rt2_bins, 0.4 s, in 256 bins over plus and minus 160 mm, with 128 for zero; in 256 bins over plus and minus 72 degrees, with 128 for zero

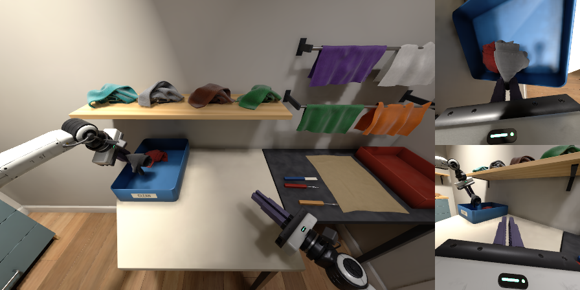R 443 -136 132, 78 63 0, 63 -78 -7, 7. L 633 389 125, 47 -1 -88, -88 1 -47, 9. Base. Head 0 38. Camera 156 0 576, 79 0 -61, 0 -100 0

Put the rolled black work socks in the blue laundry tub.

0 128 128 128 128 128 128 238 146 132 91 128 127 129 241 128 128 128 128 128
